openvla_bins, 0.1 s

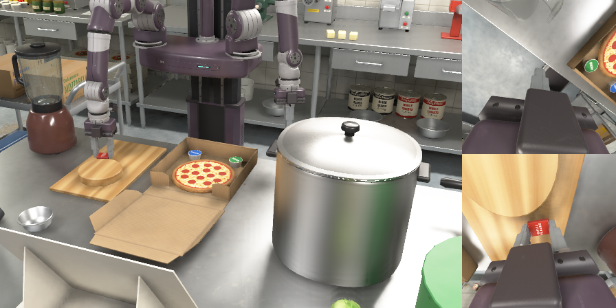R -432 -3 1737, -1 89 45, -99 -7 12, 41. L 195 -99 1723, 2 96 27, -99 4 -10, 0. Base. Camera 1681, 1 -89 -45

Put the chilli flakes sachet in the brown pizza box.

137 115 123 129 129 130 85 128 128 128 128 128 128 0 128 128 128
